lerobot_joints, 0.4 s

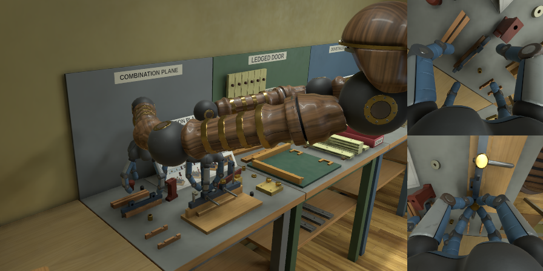R joints -2 75 -91 67 76 -84 -79, 693 194 111, 0 0 -100, -86 51 0, 17, tips 0 -19 178, 18 0 178, 0 18 178, -19 0 178. L joints 40 71 -81 64 69 -89 121, 834 354 114, 0 0 -100, 13 -99 0, 129, tips 0 75 179, 74 0 179, 0 -74 179, -74 0 179. Torso joints 396. Base. Camera -265 896 728, 76 -55 -33, -58 -81 1
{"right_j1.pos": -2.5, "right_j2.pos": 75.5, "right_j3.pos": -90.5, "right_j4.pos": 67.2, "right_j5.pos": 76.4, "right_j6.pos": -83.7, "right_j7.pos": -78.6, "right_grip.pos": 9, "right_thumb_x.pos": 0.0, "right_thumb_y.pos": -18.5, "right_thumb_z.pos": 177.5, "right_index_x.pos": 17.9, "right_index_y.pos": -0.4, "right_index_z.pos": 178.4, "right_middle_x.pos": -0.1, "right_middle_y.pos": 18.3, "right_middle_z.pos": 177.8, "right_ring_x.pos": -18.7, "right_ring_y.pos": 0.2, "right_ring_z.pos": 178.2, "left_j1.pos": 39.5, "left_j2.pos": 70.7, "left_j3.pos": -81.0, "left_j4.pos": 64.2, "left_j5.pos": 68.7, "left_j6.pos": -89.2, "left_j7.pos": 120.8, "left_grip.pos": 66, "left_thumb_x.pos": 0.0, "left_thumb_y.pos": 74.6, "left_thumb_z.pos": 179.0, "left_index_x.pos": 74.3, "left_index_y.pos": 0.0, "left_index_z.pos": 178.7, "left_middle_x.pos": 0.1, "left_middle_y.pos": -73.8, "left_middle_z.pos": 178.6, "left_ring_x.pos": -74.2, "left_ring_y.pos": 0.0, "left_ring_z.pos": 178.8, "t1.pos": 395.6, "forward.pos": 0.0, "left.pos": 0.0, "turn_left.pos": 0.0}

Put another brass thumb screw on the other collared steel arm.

{"right_j1.pos": -2.5, "right_j2.pos": 75.1, "right_j3.pos": -90.2, "right_j4.pos": 67.2, "right_j5.pos": 76.0, "right_j6.pos": -84.0, "right_j7.pos": -71.7, "right_grip.pos": 10, "right_thumb_x.pos": 0.0, "right_thumb_y.pos": -20.0, "right_thumb_z.pos": 177.8, "right_index_x.pos": 19.3, "right_index_y.pos": -0.4, "right_index_z.pos": 178.6, "right_middle_x.pos": -0.2, "right_middle_y.pos": 19.8, "right_middle_z.pos": 178.1, "right_ring_x.pos": -20.2, "right_ring_y.pos": 0.2, "right_ring_z.pos": 178.4, "left_j1.pos": 39.5, "left_j2.pos": 70.7, "left_j3.pos": -81.0, "left_j4.pos": 64.2, "left_j5.pos": 68.7, "left_j6.pos": -89.2, "left_j7.pos": 120.8, "left_grip.pos": 66, "left_thumb_x.pos": 0.0, "left_thumb_y.pos": 74.8, "left_thumb_z.pos": 179.0, "left_index_x.pos": 74.7, "left_index_y.pos": 0.0, "left_index_z.pos": 178.7, "left_middle_x.pos": 0.1, "left_middle_y.pos": -74.0, "left_middle_z.pos": 178.8, "left_ring_x.pos": -73.9, "left_ring_y.pos": 0.0, "left_ring_z.pos": 178.9, "t1.pos": 395.7, "forward.pos": -0.1, "left.pos": 0.1, "turn_left.pos": 0.0}
